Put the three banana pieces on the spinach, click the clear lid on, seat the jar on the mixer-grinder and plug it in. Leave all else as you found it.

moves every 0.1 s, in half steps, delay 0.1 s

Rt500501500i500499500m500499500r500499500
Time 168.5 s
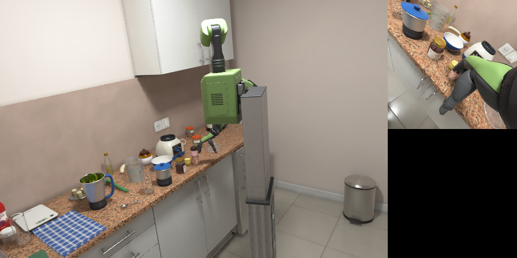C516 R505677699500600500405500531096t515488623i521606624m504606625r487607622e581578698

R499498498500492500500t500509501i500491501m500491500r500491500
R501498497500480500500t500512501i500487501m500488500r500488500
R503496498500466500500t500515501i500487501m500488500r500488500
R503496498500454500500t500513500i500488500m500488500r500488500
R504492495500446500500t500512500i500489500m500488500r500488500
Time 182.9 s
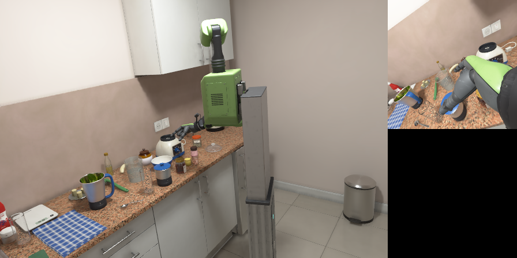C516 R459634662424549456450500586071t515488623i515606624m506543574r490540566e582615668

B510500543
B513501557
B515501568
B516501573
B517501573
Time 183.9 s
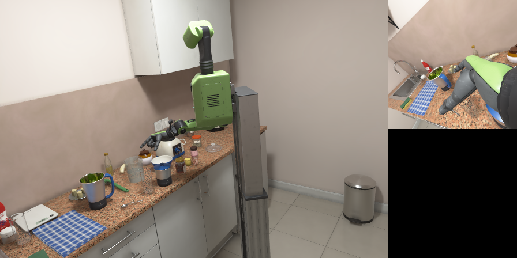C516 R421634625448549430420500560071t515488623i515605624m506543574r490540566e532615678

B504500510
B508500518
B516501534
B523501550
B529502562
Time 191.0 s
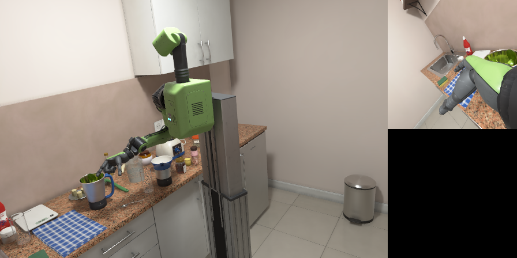C516 R384643560486549414401500516071t515488623i515606624m506543574r490540566e458624658

R502544499e502546499
R502542499e500544500
R500546500e502546499
R500544500e500544500
R500542500e498542501
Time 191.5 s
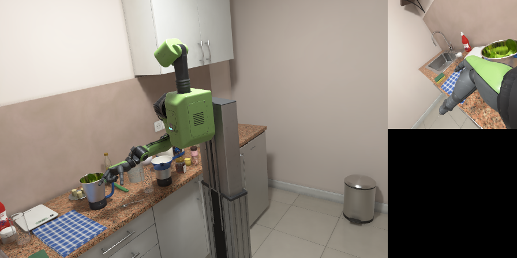C516 R385655560486549414401500516071t515488623i515606624m506543574r490540566e459636658

R500534500e493540504
R499522498e490528506
hold
R500500500
hold
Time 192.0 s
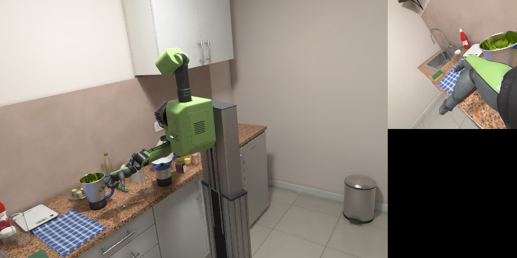C516 R384660560486549414401500516071t515488623i515606624m506543574r490540566e457641659

hold
hold
hold
hold
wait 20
R520510498491502491500t500508502i500491502
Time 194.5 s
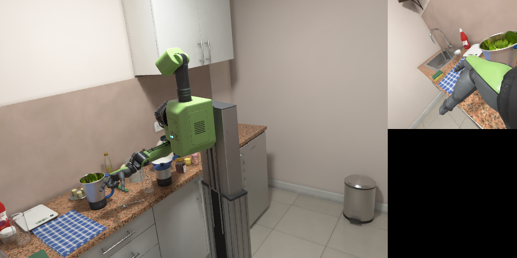C516 R384660560486549414401500516071t515488623i515606624m506543574r490540566e457641659

R541520500481506483500t500516502i500483502
R562528504473510472500t500515501i500485501
R574526509465514467500t500510500i500489500
R576518513462516461500t500508499i500490499e585478505
R567506518462514457500t500510500i500490500
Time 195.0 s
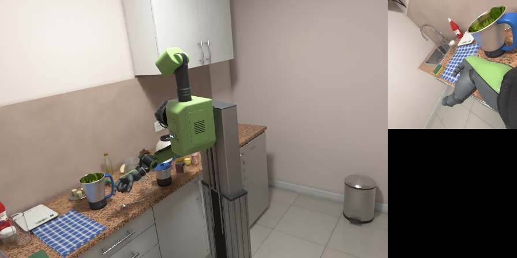C516 R401665562487527405408532522039t515508625i515582625m506543574r490540566e476640657

R532486521470508455500t500510500i500495500
R488468520483500457500t500503500i500497500
R437468519505498472500t500502500
R402474521523500492500t500503499i500495499
R386476525530504508500t500501500i500499500
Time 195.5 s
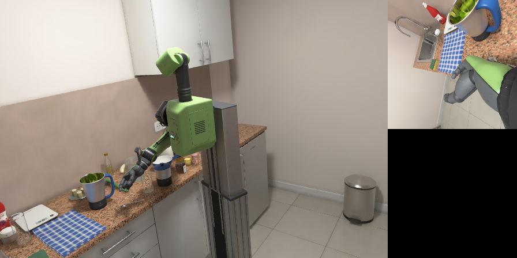C516 R394659567491526404419554522029t515515624i515576625m506543574r490540566e448622673

R386476529531508515500t500510499i500491499m500500499r500500499
R387474536529512518500t499500500i500502500m500500501r500501500
R387474540525514520500t500498500m500500501
R390476545523516521500i500505501
R393478551522518520500t500498500
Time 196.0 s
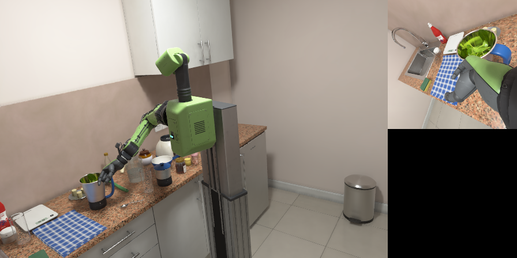C516 R364654576477546414415534541028t515517624i515577625m506543575r490541566e421602672

R398480555520518519500
R401482560519520517500r500499500
R405486567518520515500
R409490576517522514500
R415498582516522512500
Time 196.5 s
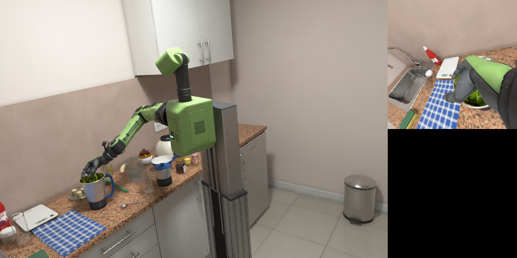C516 R336650595455555430421512560029t515516624i515577626m506543575r490540566e414594670

R423506589517522509500
R435516596516522507500
R444524600514522504500
R456536602512522500500
R467544605512520498500
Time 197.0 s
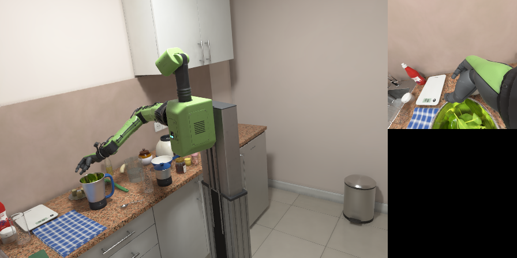C516 R321655618442560445432502573029t515516624i515577626m506543575r490540566e415596670

R480552603511520496500
R491556603510518494500
R503562599509518492500
R511566597509516491500
R511566581507514492500
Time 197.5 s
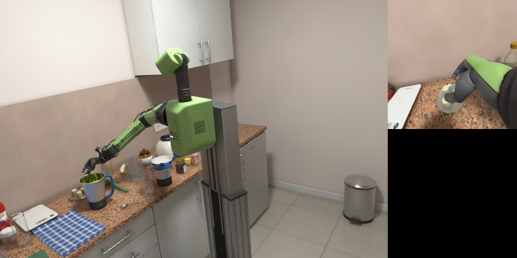C516 R319672647439568460445499583029t515516624i515577626m506543575r490540566e420604671

R507566562504510495500
R500560532501506497500
R491550505497500499500
R491528491
R494510494
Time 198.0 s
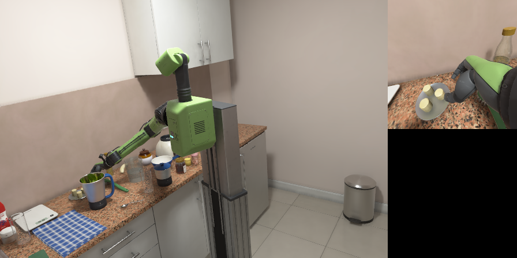C516 R319684652439569462447500585029t515516624i515577626m506543575r490540566e425620666

hold
hold
hold
hold
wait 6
R489508492500506500500
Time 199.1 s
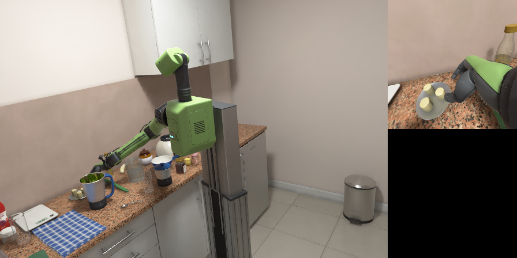C516 R318684652439569462447500585029t515516624i515577626m506543575r490540566e425620666

R478518485500510500500
R466532476
R458540473
R461544476500496500500
R470542483500494500500
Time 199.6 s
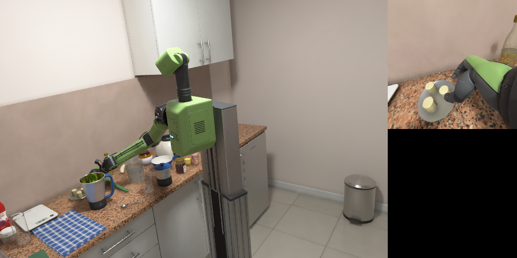C516 R310693647438569464450500587029t515516624i515577626m506543575r490540566e421635652

R481534490500494500500
R487524493500496500500
R492510498
R497504499
hold
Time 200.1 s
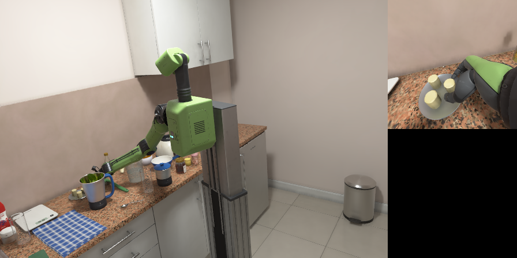C516 R307698645439569462447500585029t515516624i515577626m506543575r490540566e418638645

hold
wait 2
Rt500508500i500491500
Rt500512500i500488500
Rt500511500i500488500
Rt500503500
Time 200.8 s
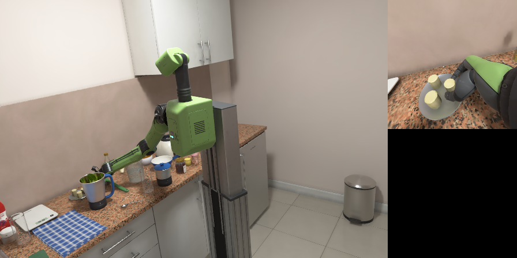C516 R307698645439569462447500585016t515525624i515568626m506543575r490540566e418638645

Rt500504500
Rt500505500
Rt500503499i500495499
Rt500506498i501490498m500500498r500501498
Rm500500497r500500497
Rm500500497r500500497
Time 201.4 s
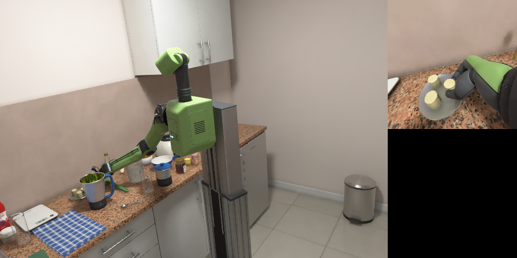C516 R307698645439569462447500585013t515525624i515563626m506544572r490540563e418638645

Rm500500497r500500497
Rm500500497
Rr500501498
R499486498500502500500m500500498
R501462497502508499500
R504432495501520497500
R513410486503532496500
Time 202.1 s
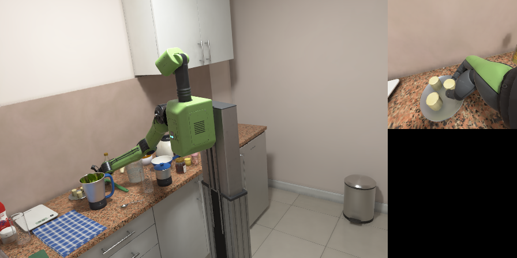C516 R307693645438570465451500587013t515525624i515563626m507544568r490541561e419636649

R520396475503542494500
R529394466504548491500
R534394458506544490500
R539394451505536488500
R544402439504524486500
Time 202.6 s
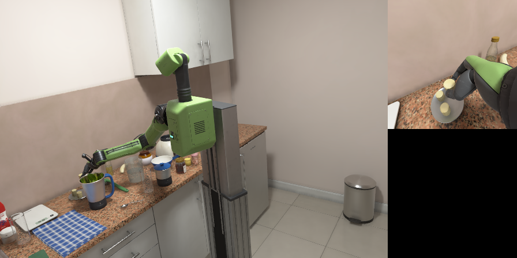C516 R314668638434575491484499599012t515526624i515562626m507544568r490541561e415632650

R549414427503512485500
R553432415502496483500
R555454405500482484500
R557480402500470484500
R559504401500460484500
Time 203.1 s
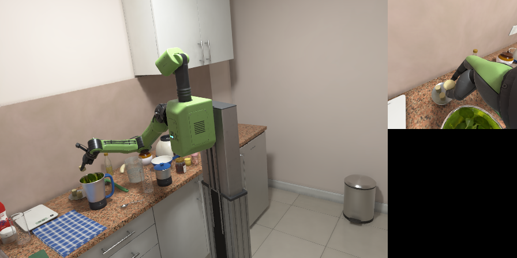C516 R327650619444583492484499599012t515526624i515562626m507544568r490541561e412636642

R558530408503454485500
R550552422503452489500
R533566440502456492500
R514574463502464495500
R500568479501474497500
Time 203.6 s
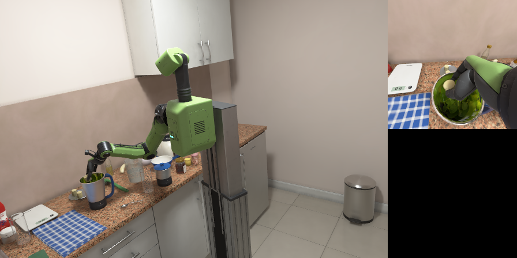C516 R340663599460588475447500585012t515526624i515562626m507544568r490541561e422644640

R496554489500482500500
R496534493500490500500
R498514497500496500500
hold
hold
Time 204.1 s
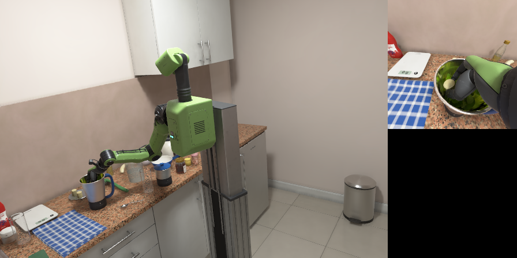C516 R339671597463589472439500579012t515526624i515562626m507544568r490541561e425646640

hold
R500500500
Rt500502500i500500499m500500501r500500501
Rt501495500i500509500m500500502r500499504
Rt501491500i500514500r500499505
Rt500491500i499513500m500500502
Rt500495500i500507500m500500502
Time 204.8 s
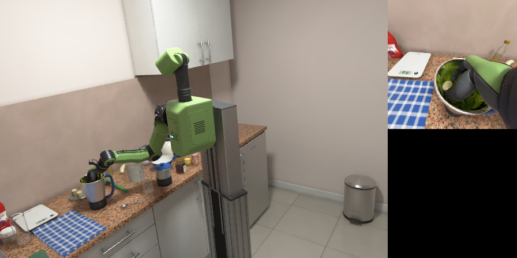C516 R339671597463588472439500579024t515520624i515573626m507544570r490540565e425646640

Ri500502500m500500504
hold
R502496499
R505474502502502503500
R506448506504502507500
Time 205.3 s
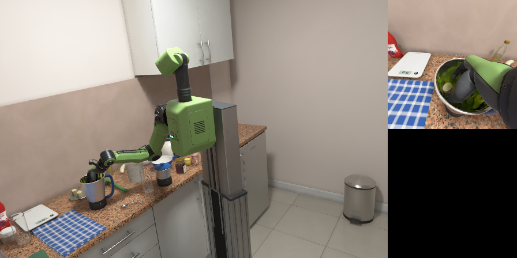C516 R339670597463588472439500580029t515516624i515577626m507544574r490540566e425645641

R500424521509500516500
R488412536512494525500
R471426546511486533500
R455444550511476535500
R438464557510470531500
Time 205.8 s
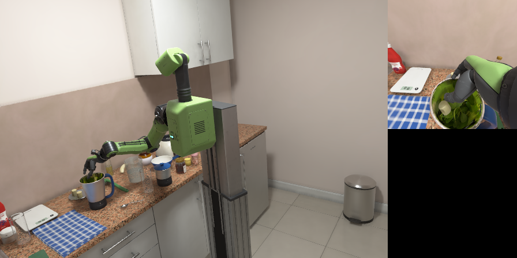C516 R334650606445580476436478573029t515516624i515577626m507544574r490540566e421627659

R421480567505468522500
R414504576497474511500
R422530585484486500500
R443554594473498492500
R471572599464506488500
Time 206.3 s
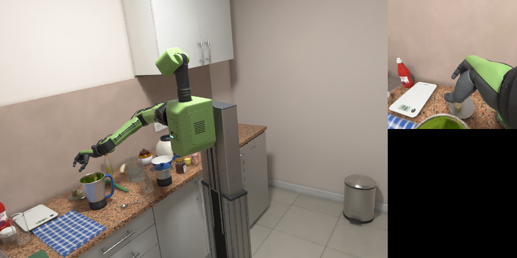C516 R316652623444573462426475562029t515516624i515577626m507544574r490540566e415596669

R498586595461512487500
R521598582458516487500
R532600565462518489500
R531594542467516493500
R520582519476512498500
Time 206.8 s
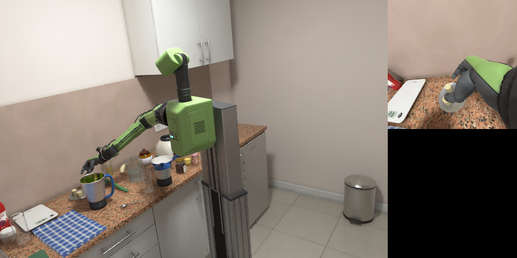C516 R317674643446563445432506573029t515516624i515577626m507544574r490540566e423611670

R505566497486508503500
R494544485493504504500
R493522488
hold
R500498500
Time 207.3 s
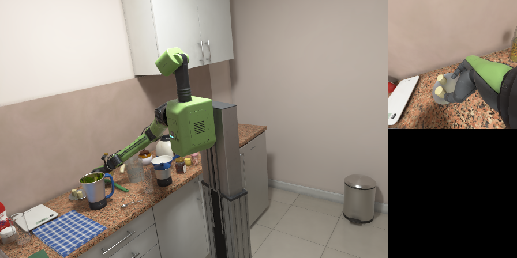C516 R318686642442556441436513575029t515516624i515577626m507544574r490540566e427625664

hold
hold
hold
hold
hold
hold
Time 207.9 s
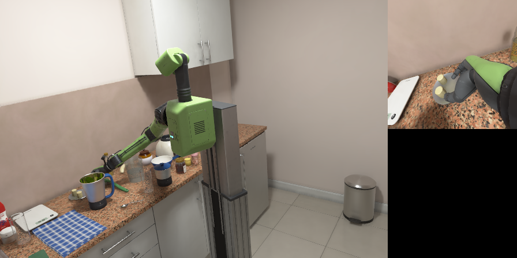C516 R318686642442556441436512576029t515516624i515577626m507544574r490540566e427624664

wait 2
R486498492501510502500
R471498482501516502500
R455500465500516504500
R447508459501510506500
R462520464501498506500
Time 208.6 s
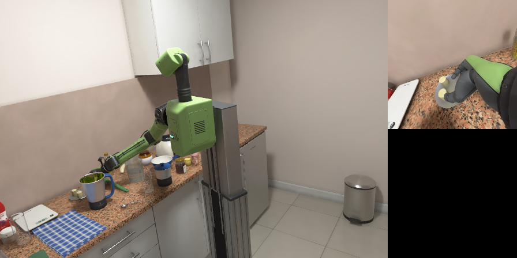C516 R312686638436555447442511581029t515516624i515577626m507544574r490540566e423633655

R486532478503488505500
R497540490503486505500
R495542491
R490536490
R489526488
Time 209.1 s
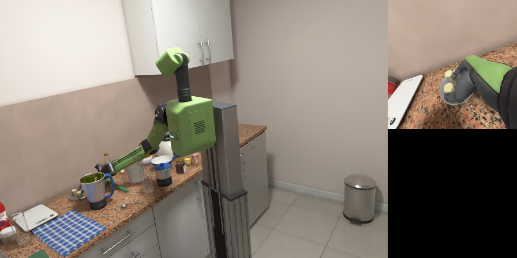C516 R308695633437553443437507577029t515516624i515577626m507544574r490540566e420640645

R493512492
hold
R501500502
hold
hold
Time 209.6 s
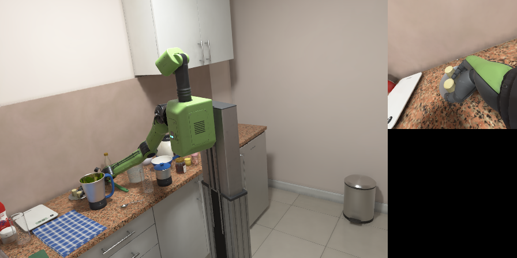C516 R307697632437553443437507577029t515516624i515577626m507544574r490540566e419641642

Rt500505500i500495500
Rt500513500i500488500
Ri500487500
Rt500501500i500497499
Rt500505499i501493498m500500498r500500498
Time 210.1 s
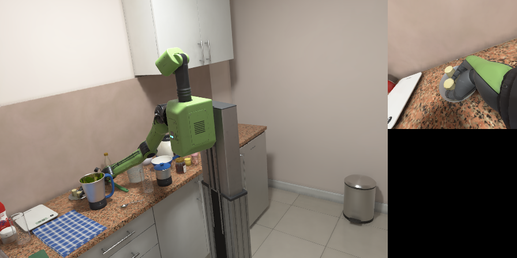C516 R306697632437553443437507577017t515524625i515568625m507544574r490540566e419641642

Rm500500497r500500497
Rm500500497
Rm500500497r500501498
Rm500500497r500501498
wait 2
R500474500500502500500
R500446500502504499500
